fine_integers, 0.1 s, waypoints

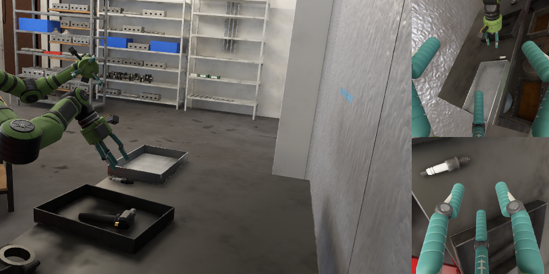R 474 -312 92, 52 -24 -82, 75 -33 57, 46. L 488 90 324, -21 -97 -12, -94 23 -26, 102. Camera 101 -1397 482, 52 82 -25, 85 -52 9
47393,-31241,9207,21789,14124,4345,4599,48760,8963,32402,9600,-15738,11886,10200

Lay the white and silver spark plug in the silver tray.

48152,-29855,8034,21598,14344,4512,4601,48707,8941,32425,9589,-15736,11887,10200
